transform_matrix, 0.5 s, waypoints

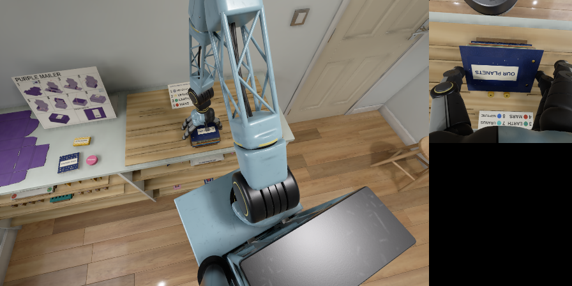R 524 -21 88, 0 0 -100, 25 97 0, 152, tips 0 -88 176, 30 113 167, 0 87 178, -30 110 167. Camera -1 175 939, 44 -21 -87, -44 -90 0
matrix: -0.968 0.250 0.004 0.524 0.250 0.968 -0.001 -0.021 -0.004 0.000 -1.000 0.088; gripper: 0.152; thumb: 0.000 -0.088 0.176; index: 0.030 0.113 0.167; middle: 0.000 0.087 0.178; ring: -0.030 0.110 0.167

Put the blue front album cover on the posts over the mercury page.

matrix: -0.968 0.250 0.005 0.524 0.250 0.968 -0.001 -0.021 -0.005 0.000 -1.000 0.075; gripper: 0.137; thumb: 0.000 -0.084 0.177; middle: 0.000 0.082 0.179
